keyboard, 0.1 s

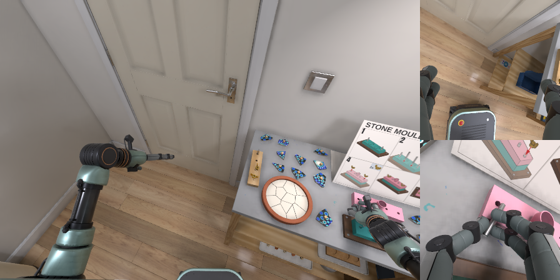R 605 769 265, 36 71 61, 90 -44 -2, 1, tips 0 -10 146, 12 9 146, -12 7 145. L -216 621 388, 35 83 44, 92 -39 1, 126, tips 0 75 145, 12 -74 147, -12 -74 147. Base. Camera 802, 0 78 62, 100 0 0

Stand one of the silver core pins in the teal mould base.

R> r1 w1 x1 middle 0 -2 -1
